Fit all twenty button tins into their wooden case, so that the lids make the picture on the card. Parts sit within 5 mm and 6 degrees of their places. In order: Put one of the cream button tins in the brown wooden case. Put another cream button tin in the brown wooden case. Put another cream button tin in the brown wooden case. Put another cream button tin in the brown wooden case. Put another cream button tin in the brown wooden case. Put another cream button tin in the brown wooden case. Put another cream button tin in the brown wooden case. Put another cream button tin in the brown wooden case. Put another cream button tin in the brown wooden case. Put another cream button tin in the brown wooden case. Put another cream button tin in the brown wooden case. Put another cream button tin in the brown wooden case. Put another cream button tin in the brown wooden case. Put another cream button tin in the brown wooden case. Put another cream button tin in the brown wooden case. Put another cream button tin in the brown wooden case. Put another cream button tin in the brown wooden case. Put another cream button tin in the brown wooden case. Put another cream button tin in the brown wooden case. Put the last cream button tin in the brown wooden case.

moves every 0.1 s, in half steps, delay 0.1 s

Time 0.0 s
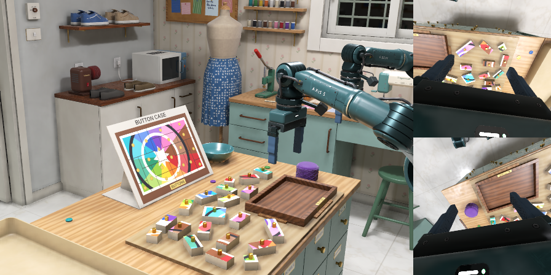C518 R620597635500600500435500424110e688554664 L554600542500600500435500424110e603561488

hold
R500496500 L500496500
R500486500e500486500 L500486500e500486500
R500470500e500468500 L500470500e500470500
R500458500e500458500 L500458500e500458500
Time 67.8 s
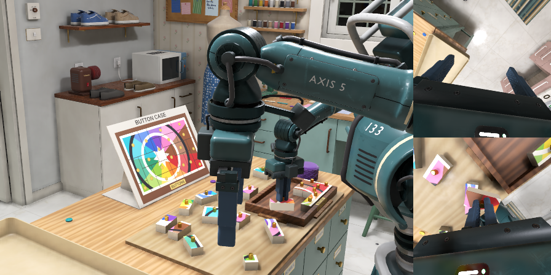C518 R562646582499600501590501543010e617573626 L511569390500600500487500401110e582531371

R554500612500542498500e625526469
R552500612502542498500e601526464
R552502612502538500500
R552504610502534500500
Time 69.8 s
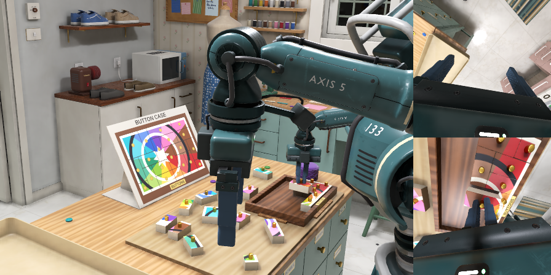C518 R585652630501600502600499494010e657581613 L511569390500600500487500401110e582531371

R504536500502500500500
R508532500502500500500
R506524500e498506500
R502514500500500500510
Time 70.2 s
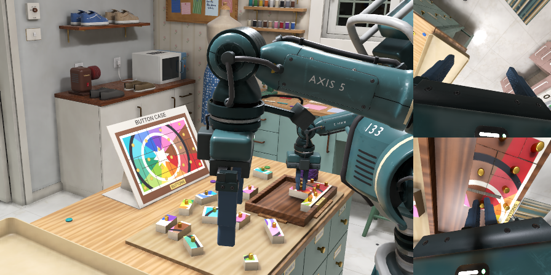C518 R586659631501600503600500494010e655580614 L511569390500600500487500401110e582531371

R500506500
hold
hold
R500496500500500500510
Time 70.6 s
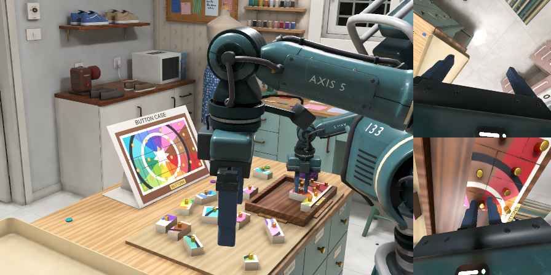C518 R586661631501600503600500494020e655581614 L511569390500600500487500401110e582531371

R498482500
R488466498
R456466488
R421476479500502500500
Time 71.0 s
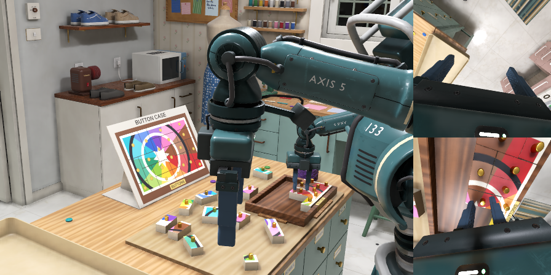C518 R585657630501600504600500494030e655581614 L511569390500600500487500401110e582531371

R391486474
R375494469498504498500
R369498469498506500500
R369500469500506500500
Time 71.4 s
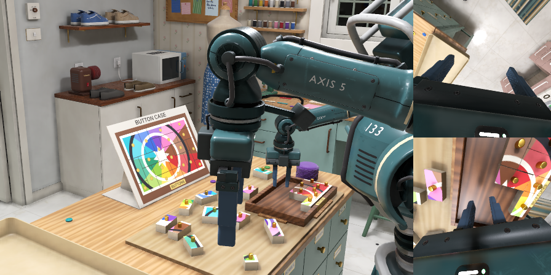C518 R567654626500600503600500493030e635577623 L511569390500600500487500401110e582531371

R369498467500506500500
R369496467500506502500e360472493 Le502500500
R369496467500506502500
R367494471500506502500
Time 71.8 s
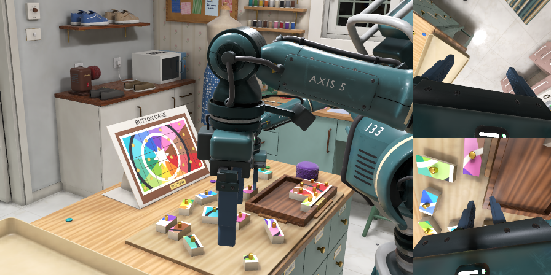C518 R535655617501600502599499487030e604571625 L511569390500600499487499401110e582531371

R367498467500506502500
R367498467500504502500
R375502469500504502500
R387506472
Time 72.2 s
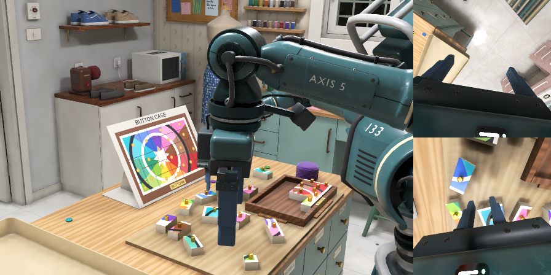C518 R507654610501600501599499483030e576571615 L511569390500600499486499401110e582531371

R417514479
R448520488500500502500
R478516499
hold
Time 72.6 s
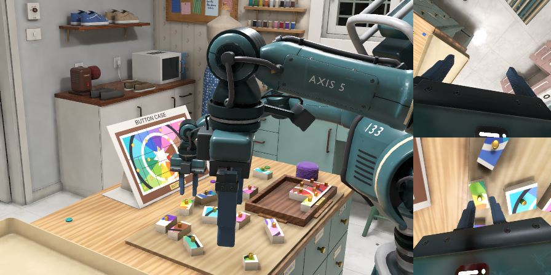C518 R488657604501600500598499482030e559576602 L511569390500600500487499401110e582531371

hold
hold
hold
hold
hold
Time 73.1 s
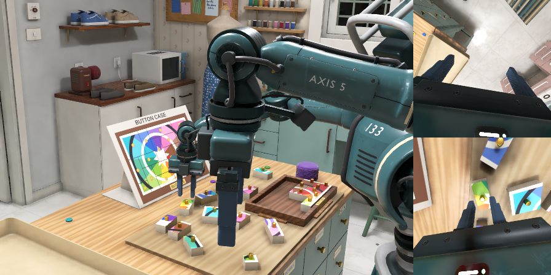C518 R488658604500600501598500482030e558577601 L511569390500600500487500401110e582531371

R502500502
hold
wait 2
R500514500
R500526498
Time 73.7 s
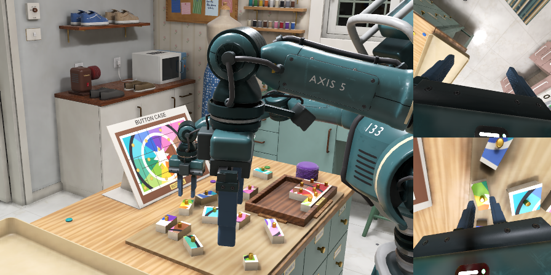C518 R488658605500600501598500482030e559577601 L511569390500600500487500401110e582531371

R500530498
R500526498500500500469
R500516500
hold
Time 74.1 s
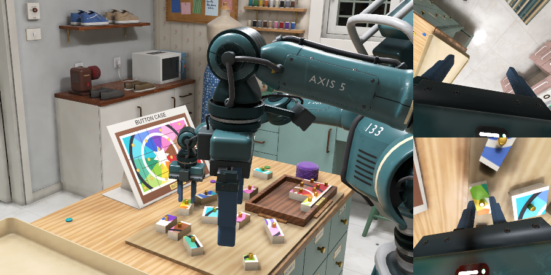C518 R488664604500600500598500482026e558580600 L511569390500600500487500401110e582531371

hold
hold
hold
R500496500
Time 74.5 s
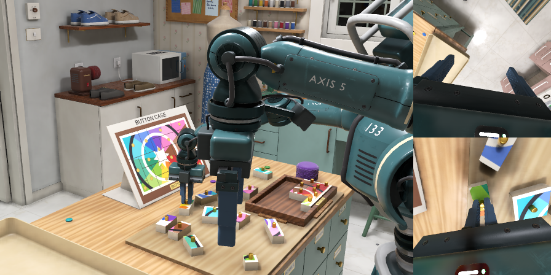C518 R488664604500600501598500482010e558581599 L511569390500600500487500401110e582531371

R500478500
R504454500
R520430501500492498500e525448529
R542422504500480498500
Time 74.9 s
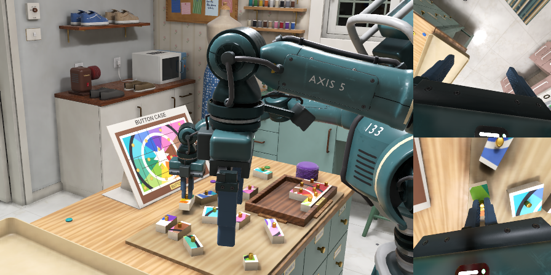C518 R489658604500600501598500482010e559578601 L511569390500600500487500401110e582531371

R574440509498458500500
R600470512498436500500
R608490512498418498500
R606500512498410498500
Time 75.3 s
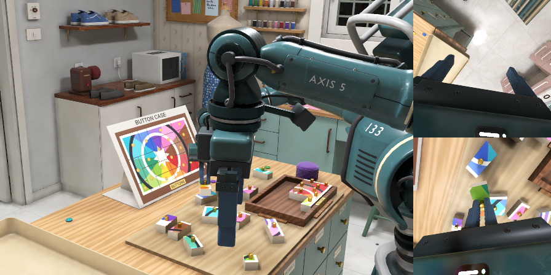C518 R505647607500600501598500519010e574568614 L511569390500600500486500401110e582531371

R602502512498404498500
R598502510500402498500
R594502510500402500500
R594502510498402500500
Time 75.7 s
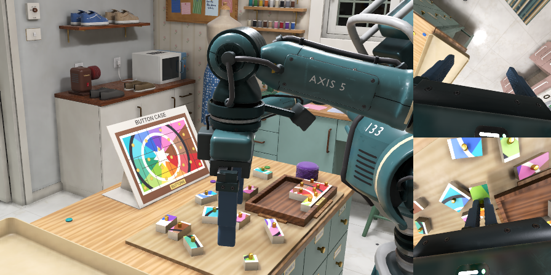C518 R524646609500600501569499572010e595569623 L511569390500600500487500401110e582531371

R592502511498400498500
R592502511498400498500
R594502510500402500500
R596500510500402502500
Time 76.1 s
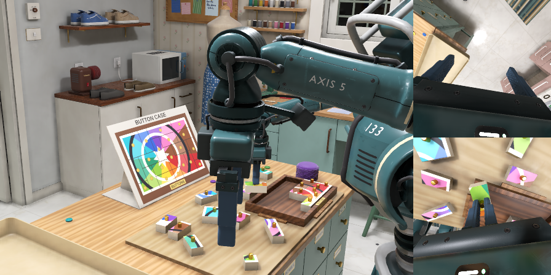C518 R546647612501600501493499600010e615573626 L511569390500600500487500401110e582531371

R602502512500404500500e611532478
R604504512500410500500e613536468
R604510510498420500500e612534458
R600518512500434500500e600524452
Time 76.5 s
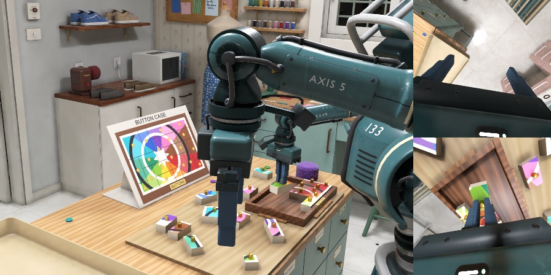C518 R568647615499600502432498573010e640579621 L511569390500600500487500401110e582531371

R572526509500460500500
R540530506500484498500
R516520503500496498500
hold
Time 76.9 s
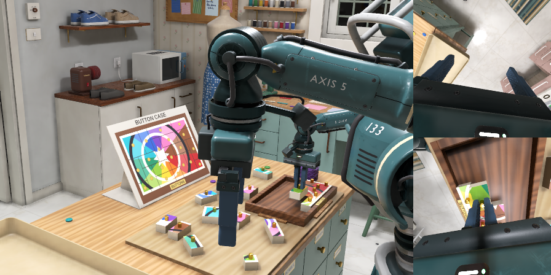C518 R582652617500600502416499554010e655582614 L511569390500600500487500401110e582530371

R502500500
hold
R500502500
R498514498
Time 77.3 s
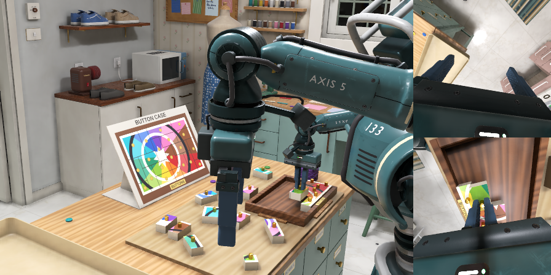C518 R582652617500600502416499554010e656582614 L511569390500600500487500401110e582530371

R500528498502500500500
R502534500
R506532500
R504524500
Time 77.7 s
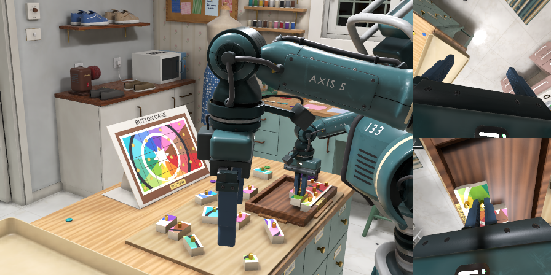C518 R582658617500600502416499554010e654581614 L511569390500600500487500401110e582530371

R502514500500500500511
hold
hold
hold
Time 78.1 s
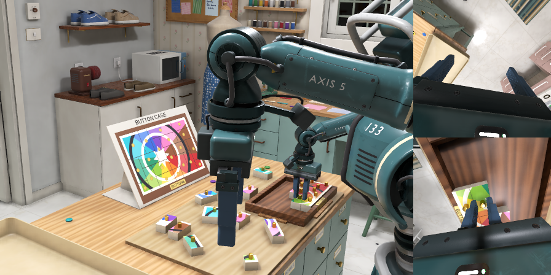C518 R583661617500600502416499554021e654581615 L511569390500600500487500401110e582530371

R500498500500500500509e504510496
R498482500e508510494
R492468504
R467468513500502500500
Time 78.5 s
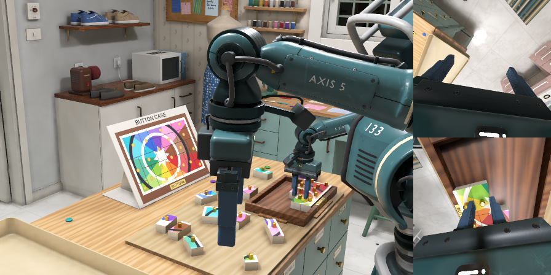C518 R582658617500600502416499554030e654582614 L511569390500600500487500401110e582531371

R437476526500504500500
R407488536498506500500
R388496544498508500500
R382496548500510498500
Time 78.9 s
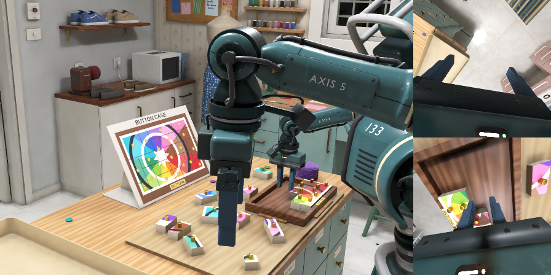C518 R570654622500600502417499556030e643580620 L511569390500600500487500401110e582531371

R382496548502510500500
R382498546502510500500
R382500546500510500500
R388502544500508502500
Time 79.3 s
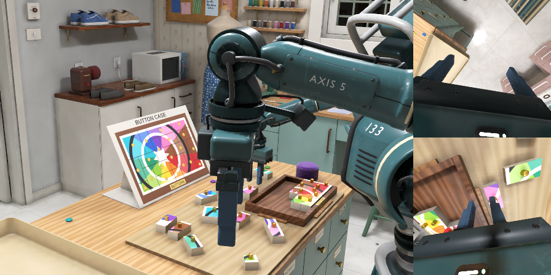C518 R542654632502600501422501563030e615573626 L511569390500600500487499401110e582531371

R400506540
R429514529502502502500
R459520518
R484514511
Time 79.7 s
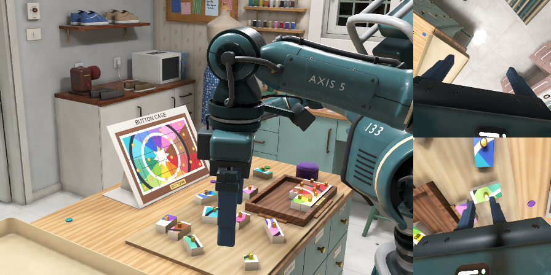C518 R523657639501600500424501565030e591572622 L511569390500600500487500401110e582531371

R496506504
hold
hold
hold
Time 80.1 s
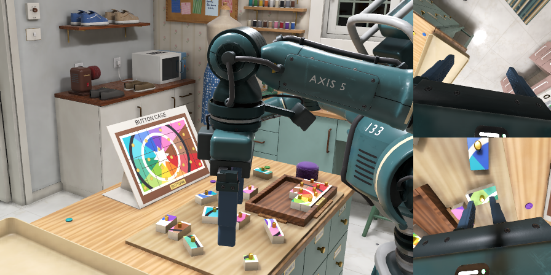C518 R522658639501600501424500565030e588573621 L511569390500600500487500401110e582531371

hold
R500512502
R500524502
R500530502
R500526502500500500470
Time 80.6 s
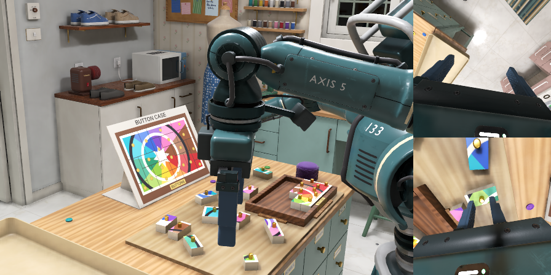C518 R522660640501600501424500565030e588574621 L511569390500600500487500401110e582531371

R500516500
hold
hold
hold
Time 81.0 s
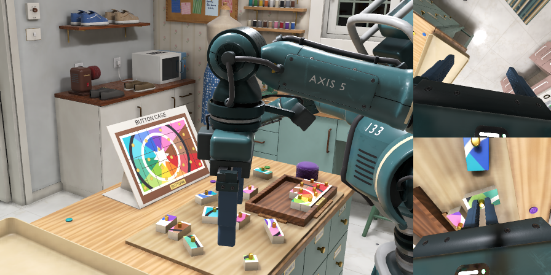C518 R522664640501600501424500565011e586576620 L511569390500600500487500401110e582531371

hold
R500496500
R500480500
R502458498
